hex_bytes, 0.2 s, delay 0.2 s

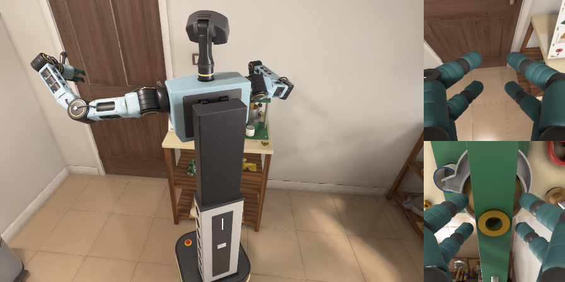R 267 682 1515, 0 100 1, 11 -1 99, 50, tips 19 -34 130, 19 33 131, -19 33 131, -19 -33 131. L -693 432 1240, 18 56 81, 98 0 -22, 25, tips 19 20 131, 19 -21 131, -19 -21 131, -19 20 131. Base. Camera 907, 0 56 83, 100 0 0

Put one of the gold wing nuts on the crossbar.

8017FB7E080080080087180080980D800800800800800800800800800800800800800800800C83800800800800800800800800800800800800800800800
